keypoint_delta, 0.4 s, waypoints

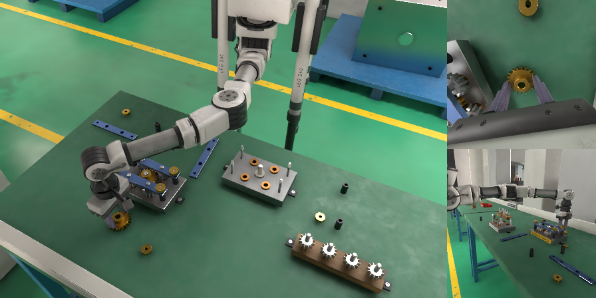R -301 855 550, 0 100 0, -46 0 -89, 46. Base. Camera 887, -1 73 69, 100 1 0

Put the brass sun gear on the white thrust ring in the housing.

R500503500488500478512500522
